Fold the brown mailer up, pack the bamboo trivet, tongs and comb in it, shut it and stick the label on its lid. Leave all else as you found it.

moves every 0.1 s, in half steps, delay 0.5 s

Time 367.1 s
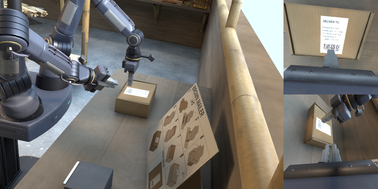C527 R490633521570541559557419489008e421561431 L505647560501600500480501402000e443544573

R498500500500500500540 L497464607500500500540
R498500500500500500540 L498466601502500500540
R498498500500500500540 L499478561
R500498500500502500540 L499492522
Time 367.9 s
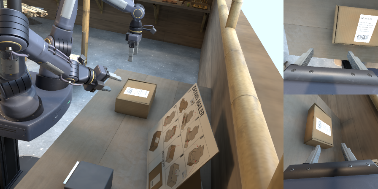C527 R490632521570541559557419489067e421561431 L506627599502600500481500402105e431541596

hold
hold
hold
hold
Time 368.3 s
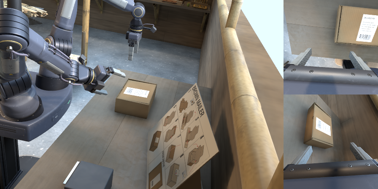C527 R490632521570541558557419489110e421560431 L505627600501600500481501402109e431541597

L500500498
hold
hold
hold
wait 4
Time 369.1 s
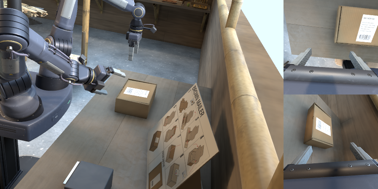C527 R490632521570541558557419489110e422560431 L506627599501600500481501402109e431541596

hold
hold
hold
hold
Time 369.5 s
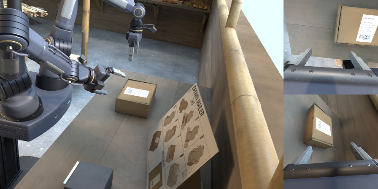C527 R490632521570541558557419489110e422560431 L506627599501600500481501402109e431541596

hold
hold
hold
hold
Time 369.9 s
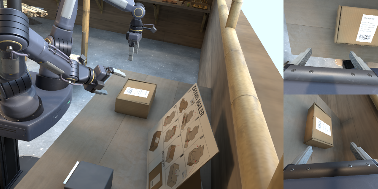C527 R490632521570541558557419489110e422560431 L506627599501600500481501402109e431541596

done
